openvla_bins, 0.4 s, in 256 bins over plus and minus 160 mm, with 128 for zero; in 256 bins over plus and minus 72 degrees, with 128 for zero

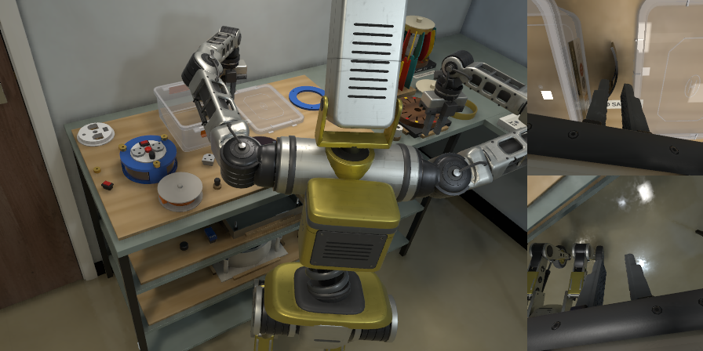R 484 -130 1280, -7 74 66, 98 -9 20, 26. L -119 -266 1492, -7 74 67, 96 -13 25, 17. Base. Camera 1705, 7 -74 -66

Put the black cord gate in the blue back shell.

128 128 128 128 128 128 60 127 143 142 128 128 128 39 128 128 128
